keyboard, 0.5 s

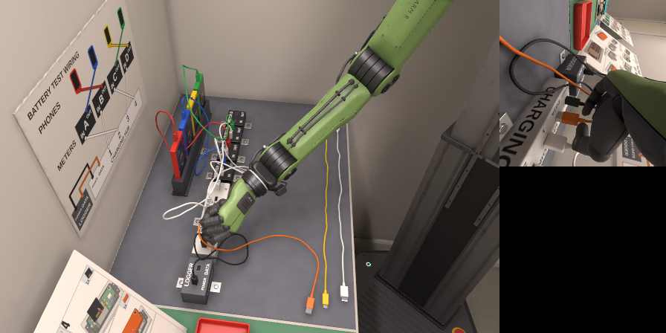R -107 754 532, -86 50 6, -9 -5 -99, 5, tips 17 32 106, 19 62 108, 6 43 74, -10 40 66. Base. Camera 824, 0 73 69, 100 0 0

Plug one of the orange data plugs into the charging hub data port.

> a2 x3 thumb 1 4 0 index 0 -4 0
